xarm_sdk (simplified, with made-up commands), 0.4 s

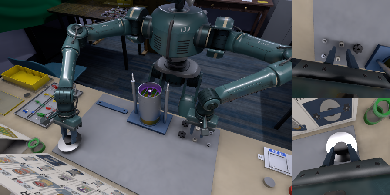R 646 -270 43, 35 0 -94, 0 -100 0, 39. L 409 233 57, -1 0 -100, 0 -100 0, 32. Base. Camera 859 208 672, -64 -30 -70, -41 91 -2
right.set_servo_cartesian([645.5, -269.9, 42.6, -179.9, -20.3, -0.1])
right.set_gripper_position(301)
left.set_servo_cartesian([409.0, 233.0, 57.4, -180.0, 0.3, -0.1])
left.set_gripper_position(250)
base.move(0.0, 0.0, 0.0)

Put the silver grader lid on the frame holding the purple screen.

right.set_servo_cartesian([611.8, -223.6, 104.3, -179.8, -20.2, -0.1])
right.set_gripper_position(0)
left.set_servo_cartesian([408.8, 233.2, 57.6, -180.0, 0.3, -0.1])
base.move(0.0, 0.1, 0.0)
